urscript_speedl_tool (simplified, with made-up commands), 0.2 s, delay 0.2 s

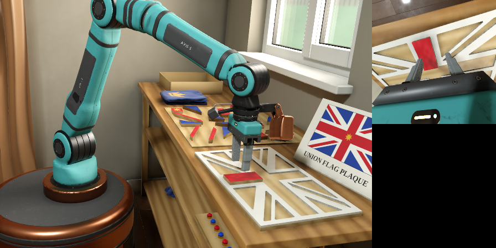R 168 393 943, 0 100 0, -28 0 96, 56. Camera 1202, 2 30 95, 100 -5 0

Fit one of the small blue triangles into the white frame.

speedl(in_tool([0.027, 0.231, 0.000, 0.01, 0.00, 0.30]), a=5)
rq_move(126)
